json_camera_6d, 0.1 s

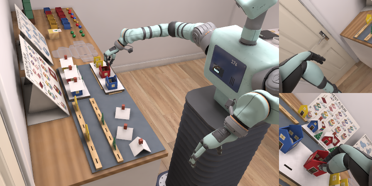R -180 -167 1448, -16 80 58, -94 6 -35, 0, tips 13 35 105, 14 46 106, 6 37 55. L 194 185 717, -8 79 60, 91 -20 37, 81, tips 13 10 103, 18 -89 104, 3 -90 105. Base. Camera 849, 8 -79 -60
{"right": {"position": [-0.180, -0.167, 1.448], "rotation": [0.312, 0.600, -0.737, -0.936, 0.062, -0.346], "gripper": 0.000, "thumb": [0.013, 0.035, 0.105], "index": [0.014, 0.046, 0.106], "middle": [0.006, 0.037, 0.055]}, "left": {"position": [0.194, 0.185, 0.717], "rotation": [-0.415, -0.575, 0.705, 0.906, -0.197, 0.374], "gripper": 0.081, "thumb": [0.013, 0.010, 0.103], "index": [0.018, -0.089, 0.104], "middle": [0.003, -0.090, 0.105]}, "base": [0.000, 0.000, 0.000]}

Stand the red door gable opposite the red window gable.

{"right": {"position": [-0.180, -0.163, 1.451], "rotation": [0.312, 0.600, -0.737, -0.936, 0.062, -0.346], "gripper": 0.000, "thumb": [0.014, 0.043, 0.102], "index": [0.015, 0.037, 0.103], "middle": [0.006, 0.037, 0.054]}, "left": {"position": [0.194, 0.185, 0.717], "rotation": [-0.415, -0.576, 0.704, 0.906, -0.196, 0.374], "gripper": 0.081, "thumb": [0.013, 0.010, 0.103], "index": [0.018, -0.089, 0.104], "middle": [0.003, -0.090, 0.105]}, "base": [0.000, 0.000, 0.000]}
